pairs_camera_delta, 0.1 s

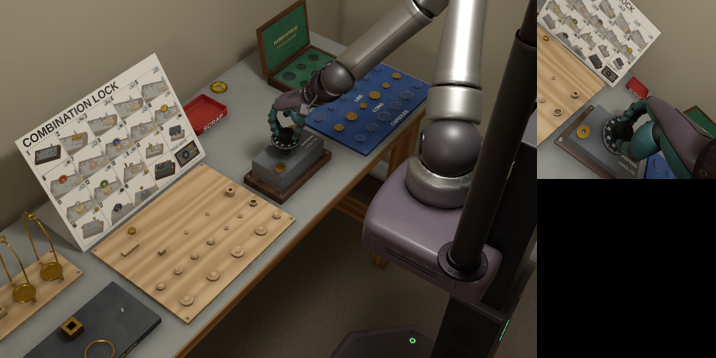R 44 -113 1706, -2 70 71, -85 -39 36, 28, tips 15 25 124, 24 68 125, 6 68 125, -10 43 56, -22 41 51. Base. Camera 1272, 0 -70 -71

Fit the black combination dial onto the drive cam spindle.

position x=-1 y=+4 z=+6 rotation rx=+0.0 ry=+0.1 rz=+0.1 grip=-15 thumb thumb_x=+2 thumb_y=+20 thumb_z=-6 index index_x=-2 index_y=-12 index_z=-3 middle middle_x=+0 middle_y=-10 middle_z=-3 ring ring_x=+0 ring_y=-1 ring_z=+0 little little_x=+1 little_y=-1 little_z=+0 | base forward=+0 left=+0 turn_left=+0.0
